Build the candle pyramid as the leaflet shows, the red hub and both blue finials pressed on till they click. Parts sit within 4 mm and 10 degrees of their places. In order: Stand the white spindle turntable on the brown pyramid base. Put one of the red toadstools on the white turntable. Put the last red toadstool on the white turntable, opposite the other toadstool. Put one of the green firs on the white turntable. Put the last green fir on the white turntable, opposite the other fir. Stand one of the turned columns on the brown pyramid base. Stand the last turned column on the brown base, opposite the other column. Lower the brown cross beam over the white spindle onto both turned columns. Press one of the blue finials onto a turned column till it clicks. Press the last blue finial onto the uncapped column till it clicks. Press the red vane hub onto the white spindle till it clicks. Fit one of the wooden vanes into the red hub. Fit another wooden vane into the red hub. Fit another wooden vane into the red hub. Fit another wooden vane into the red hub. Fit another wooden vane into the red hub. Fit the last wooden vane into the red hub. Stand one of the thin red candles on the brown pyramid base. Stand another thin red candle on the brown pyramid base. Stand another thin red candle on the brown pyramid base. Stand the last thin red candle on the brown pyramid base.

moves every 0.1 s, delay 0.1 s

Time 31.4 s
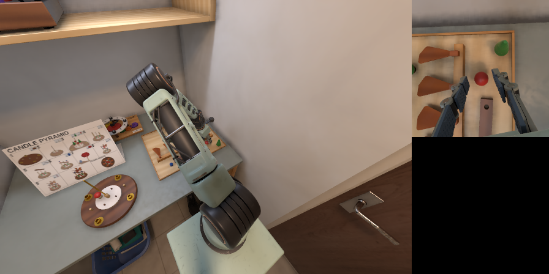C548 R503680401523594525573500432050e466546330

R499516500
R500510500
hold
hold
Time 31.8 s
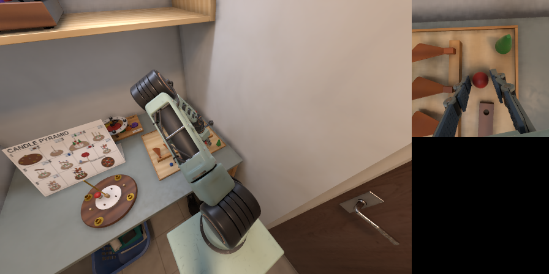C548 R502686401523594525573500432042e465551333

R499500500
R500500500500500500485
hold
R500500500
hold
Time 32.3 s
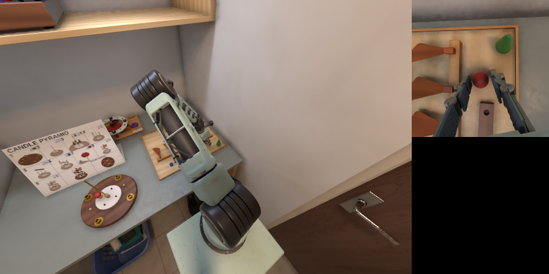C548 R502686401523594525573500432031e466551333

hold
hold
R500500500500500500496
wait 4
R499492499
R496483497500499500500
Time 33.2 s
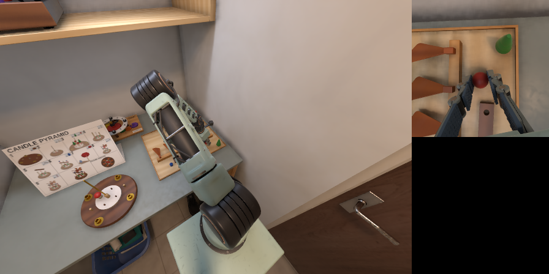C548 R502686401523594525573500432030e465551332

R486477489500495500500
R476477481500492500500
R466483473500488500500
R460490468500484500500
